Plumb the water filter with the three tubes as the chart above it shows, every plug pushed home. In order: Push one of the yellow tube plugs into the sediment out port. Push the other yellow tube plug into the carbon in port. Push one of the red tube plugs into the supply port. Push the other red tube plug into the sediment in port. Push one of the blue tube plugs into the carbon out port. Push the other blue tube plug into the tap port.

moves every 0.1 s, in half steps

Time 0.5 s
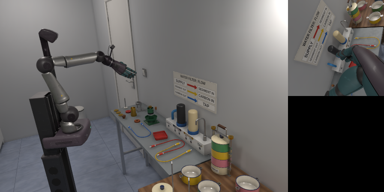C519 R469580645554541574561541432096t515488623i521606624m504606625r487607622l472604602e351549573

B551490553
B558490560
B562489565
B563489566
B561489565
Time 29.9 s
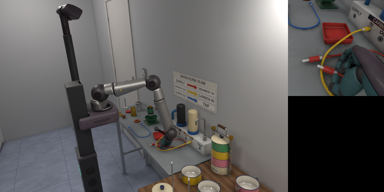C519 R513720605458590512528500596005t518532605i518562607m506543574r490540566l478539560e506591581

hold
hold
hold
Rt500504501i501495500
R500498498
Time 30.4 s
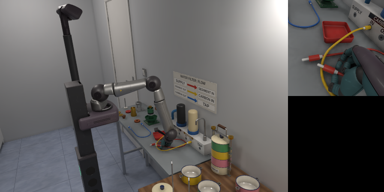C519 R513721605458590513528500596004t518533607i518561608m506543574r490540566l478539560e507592581

Rt500504500i501494499
Ri501494500
R498498500i500495500
Rt500498500i500499500
Rt501510494i502490493m500500499r500500498l501500498
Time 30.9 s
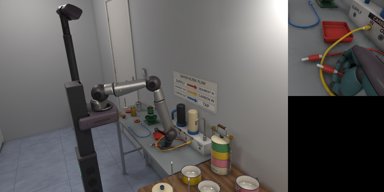C519 R513721605458590513528500596000t518534607i519556608m506543574r490540566l478539560e507592581

Rt502521487i504481486m500500497r500500497l501500497
Rt504527481i505476480
R498496500i504477482m500500497r500500497l501500497
R498476500m500500497r500500497
R498448500500504500500t503524483m500500497l501500498
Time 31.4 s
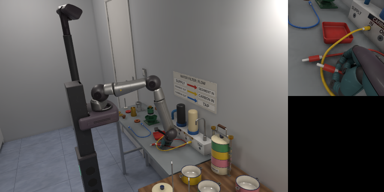C519 R513719605458590513528500596000t518538605i519553606m506543569r490540562l479539556e506592581

R500412502500522500500m500500497r500500497l500500498
R499382504498544500500m500500497l500500498e465376479
R501358506498564500500e446350465
R499346506498576500500t504524483m500500497r500501498l500501498
R498340508498584498500
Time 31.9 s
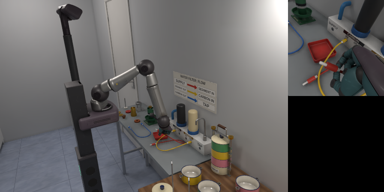C519 R514692606466590526562501578000t518541603i520550605m506543565r490540558l479540553e498566577

R497340507496586497500
R496340509498586500500t504522484i505479482m500501499r500501498l500501499
R494344509498586500500t504523484i505478482l500501499
R494354509498586500500m500501499r500501499l500501499
R490372508496584497500t505524482i506477480m500501499r500502499
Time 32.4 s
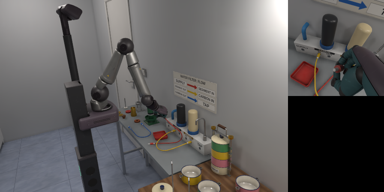C519 R515660608489591539597501526000t517542605i520550607m506545563r490541556l478541551e471533580

R489408506498570498500i506477479
R491448504500542500500
Rt505524481r499501500
R500496498
Rt503515490i503486489m500500499r499501499l500501499
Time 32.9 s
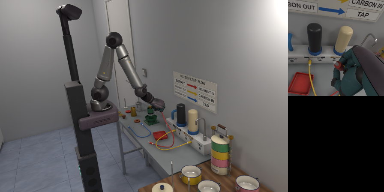C519 R514651609499592540600501501000t517542605i519550607m506545562r490543556l478542551e454523587

Rt503511492i503489491m500501497r500501498l500501498
Rt502509494i502492493r500501498
Rt502508494i502493494m500501498r500501498l500501498
Rt501503497i501497497m500501498r500501498
Rt501497500i501502500
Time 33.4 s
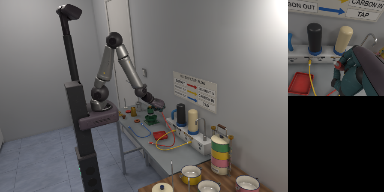C519 R514651609499592540600501501000t517541604i519551607m506546559r490544553l477543548e455523586

Rm500499503r500500501l501499502
Rm500498505r500499504l501498504
Rt501504497i501495497m500498507r500498505l501498505
Rt502515490i503486489m500499505r500498504
Rt504523483i504479482m500500502r500499501l501499501
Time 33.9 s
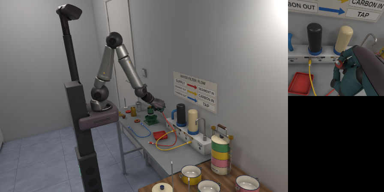C519 R514651609499592540600501501000t517541603i520551606m506544566r490542559l478541553e455523586

Rt504519486i504483486m500500497r500501497l500501498
Rt503516490i504484489m500500497r500501497l500501498
Rt505523483i506478481m500500497l500501498
Rm500501498r500501499
Rt505524482i506478480m500501499
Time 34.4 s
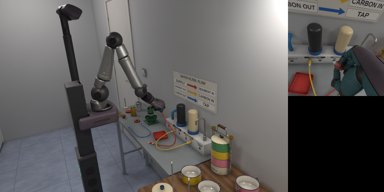C519 R514651609499592540600501501000t517541604i519550607m506545562r490543556l478542551e455523586

Rt505521485i505482485m500501498r499501498l500501498
Rt504516488i504485488m500501498
Rt503512491i503489491m500501497r500501498
Rt502507495i502493495r500501498l500501498
Rt501502498i501498498m500501498r500501498
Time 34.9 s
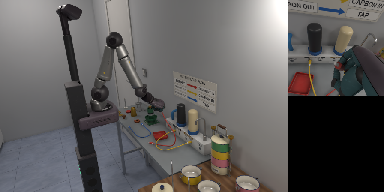C519 R514651609499592540600501501000t517541604i519551607m506546559r490544553l477543548e455523586

Rt501498500i501502500m500501500r499501499l500501500
Rt501498500m500499504r500500503l501498503
Rm500498506r500499505l501497504
Rt501502498i501497498m500498507r500498505l502497505
Rt502514492i502487491m500499505r500498504
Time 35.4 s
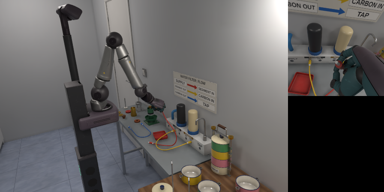C519 R514651609499592540600501501000t518540603i521552606m506544565r490542558l478540553e455523586

Rt504522484i504480483m500500502r500500501
Rm500501498r500501498l500501499
Rt504517488i505485488m500500497l500501498
Rt503513491i504488491m500500497r500501497
Rt502508494i503492494m500500497l500501498
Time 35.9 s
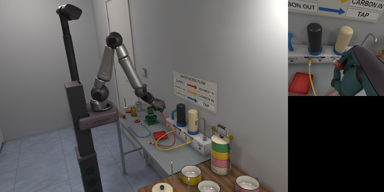C519 R514651609499592540600501501000t517541604i519551606m506544563r490543556l478541551e455523586

Rt501503498i502496498r500501498l500501498
Rt500499500i501501500m500501497r500501498
Rt501497501i501503502m500501499
Rt500497501m500500503r500499502l501499502
Rt500501499i500498499m500499505r500498504l501499503
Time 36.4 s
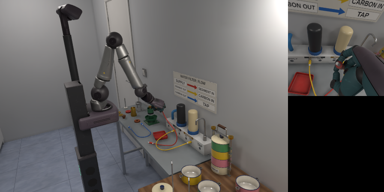C519 R514651609499592540600501501000t517538604i521554608m506545562r490543556l478542551e455523586

Rt502513492i502487491m500499505r500498504l501499504
Rt504523484i504479482l500500502
Rm500500499r499501498l500500499
Rt505522485i506480483m500500497r500501497
Rt505523483i506478481l500501498
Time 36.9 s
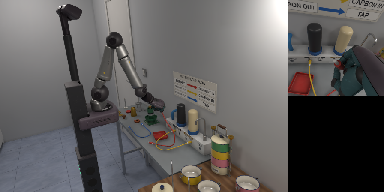C519 R514651609499592540600501501000t517542604i519551606m506544564r490542557l478541552e455523586

Rm500501498r500501498
Rt505522483i506480483l500501499
Rt504518487i505484487m500501498r499501498l500501498
Rt503514490i504488490m500501497r500501498
Rt502509494i503492494r500501498l500501498
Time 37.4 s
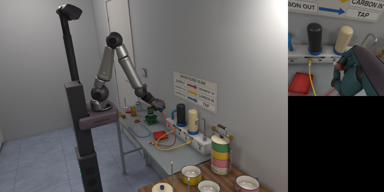C519 R514651609499592540600501501000t517541604i519551606m507546560r490544554l478543549e455523586

Rt501504497i502496497m500501498r500501498
Rt501499500i501501500m500501498l500501498
Rt501497501i501502501m500499502r500500501l500499501
Ri499502501m500498505r500499504l501498503
Rm500498506r500499505l501497505
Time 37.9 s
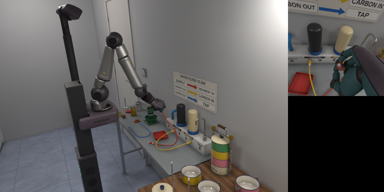C519 R514651609499592540600501501000t518539605i520553608m507545562r490543556l478542550e455523586

Rt501509495i501491494m500499506r500498505l501498505
Rt503519487i504482486l501499503
Rt504524482i506477479m500500501r499500500l501500500
Rm500501499r500501498l500501498
Rt504524482i506477480l500501498
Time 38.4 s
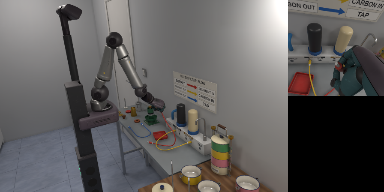C519 R514651609499592540600501501000t518541604i519551607m507545564r490542558l478541552e455523586

Rm500500499r500501498
Rm500500499
Ri506477479l500500499
hold
R502504502500502500500t505525481i506476479r500500499
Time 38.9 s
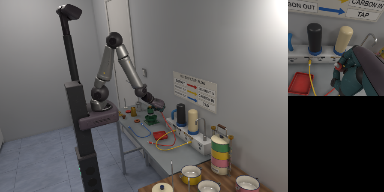C519 R514651609499592540600501501000t518542605i519551607m507545563r490543556l478541551e455523586

R513520509500506500500i506477480
R527540517500512500500t504523483i505479482
R542562524500518500500t503516489i504485488
R551574530500522500500t502512492i503488491l500501500
R554582535500524498500t502510494i503489493
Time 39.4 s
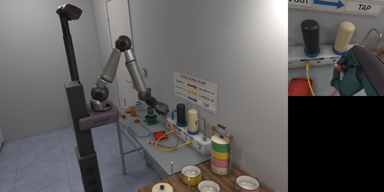C519 R522661614503591541600501491000t517542606i519551608m507545563r490543556l478542551e467529592

R556584535500524498500t503515490i504485489l501500500
R556586535500524498500t503518487i504483486
R553586531500526498500t504521485i505481484
R546592525500528498500t504523482i505479481
R538596515498530498500t505525480i506476478
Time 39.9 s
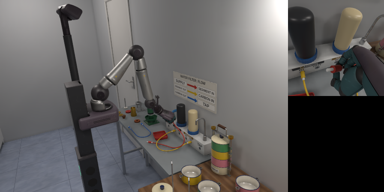C519 R533678620510591540597501475000t517542606i519551608m507545563r490543556l478542551e484546608

R524602503498530500500
R509604487500532500500e544602566
R493602472500532500500
R484596466500530498500
R480588464498528500500
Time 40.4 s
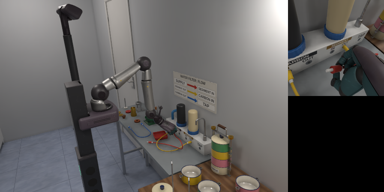C519 R535702617520591536588500452000t518542606i519551608m507545563r490543556l478542551e494568621

R480580466500524500500
R483568472500520500500
R488558479500514500500
R492548488
R493538493500504500500t504522482i505477480
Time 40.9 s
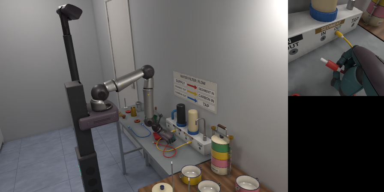C519 R532716612523591533581500442000t518542606i519551608m507545563r490543556l478542551e498583623

R496530497t503518486i504480484m500501498r500501499l500501499
R498520498t503514490i504484488r500501498
R498512498t502512492i503486490
Rm500500501r499500500
Rt502513492l500500501
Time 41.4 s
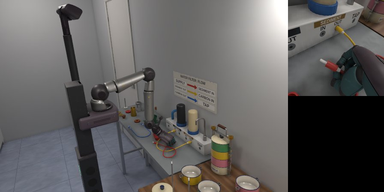C519 R532719612524591533581500441000t517542606i519551608m507546561r490544555l478543550e499587623

Rt502512493i503487491m500499501r500500501
hold
Rl501499500
Rm500500501
hold
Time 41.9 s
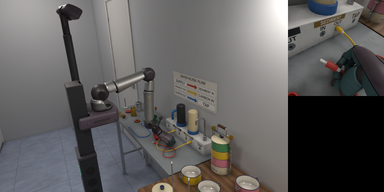C519 R532719612524591533581500441000t517542606i519551608m507545562r490544556l478542550e499587623

R500498498
hold
hold
Rt502511493i503488491m500500501l500500501
Rt501501497i501499496m500499504r500498503l500500503
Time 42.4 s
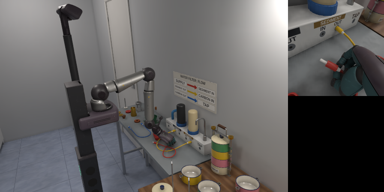C519 R532719612524591533581500441000t517542606i519551608m507545563r490543556l478542551e499587623

Rt500489500i499513499m500498509r500498507l501498507
Rt499482501i497520500m500499507r500498506l501498505
Ri497518501m499500507l500499503
Rt500490501i498512500m499501508r500500502l500500502
Rt500496500i499504500m500500505r500500502
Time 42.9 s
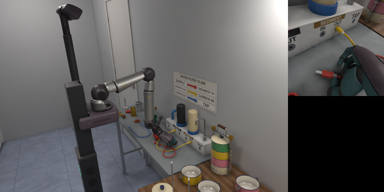C519 R532719612524591533581500441019t517524606i517572608m506544575r490541563l478540557e499587623

Ri500501500m500500501r500500502
Ri500498500r500500502l500500501
hold
Rr500499501l500500501
Rr500499501
R498490498
R497468495l501499501
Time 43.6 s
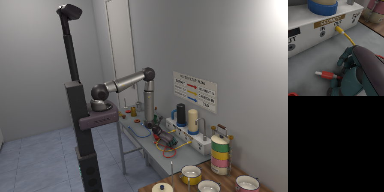C519 R532719612524591533581500441020t517523606i517571608m506544574r490540566l478540559e499587623

R494446491
R489432486
R487434481
R489450484
R492468488
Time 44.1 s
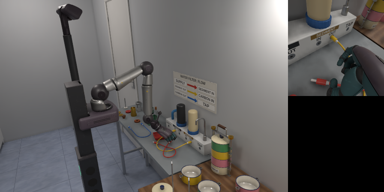C519 R531707609524591533581500441020t517523606i517571608m506544574r490540566l479539560e497575621

R495484495
hold
hold
hold
R495516505500492500500t501505500i501495500
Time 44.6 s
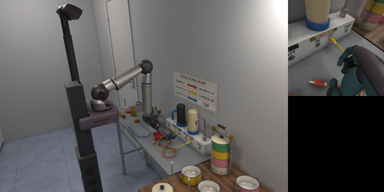C519 R530705609524591533581500441020t517523606i517571608m506544574r490540566l479539560e496573620

R491534513500482500500e511540506
R490554520500474500500i500495500e517560505
R490560522500474498500t500502500i500495500e517570505
R493556517500480498500e516562501
R494546509500488498500t500502500
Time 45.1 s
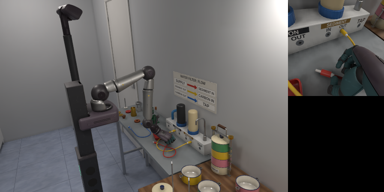C519 R528716613518591536589500455010t517528606i518563608m506543574r490540566l479539560e499584621

R497534504500494500500t500503500i500499500
R498524502t500501499i501497499l500500499
Rt500505498i501493497m500500498r500501498l500500498
R498506500t500501499i500498499m500501500r499500500l500500499
Rt500500501i499503501m500500501r500500501l500500501
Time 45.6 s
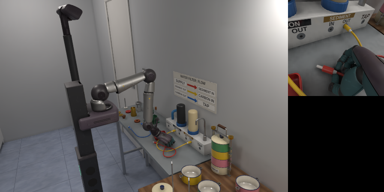C519 R528720614518591536590500457004t517532605i518559606m506544573r490540565l479539559e501589621

Rl500500501
hold
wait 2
Rt500505500i501495500
R500500500
Ri501495500
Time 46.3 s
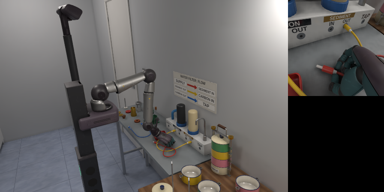C519 R528721614518591536590500456002t517534606i518560608m506543574r490540566l479539560e501589621

Ri500495500
Rt500501500i500495500
Rt500496500i500495500
Rt501508495i502490494m500500498r500500498l500500499
Rt502520488i504482487m500500497r500500497l501500497
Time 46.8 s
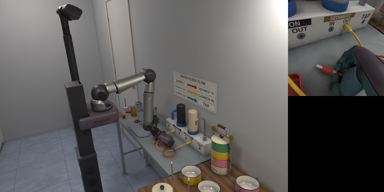C519 R528721614518591536590500456000t518534606i519554608m506543574r490540566l478539559e501589621

Rt504527481i506477480m500500497
R498496498t504526482m500500497r500500497l501501497
R498478498t503522485i505480484m500500497r500500497l501501497
R497452495500502500500t502518489i504483488m500500497r500500497
R492418490500508500500t502515492i503486491m500500497r500500497l500500498
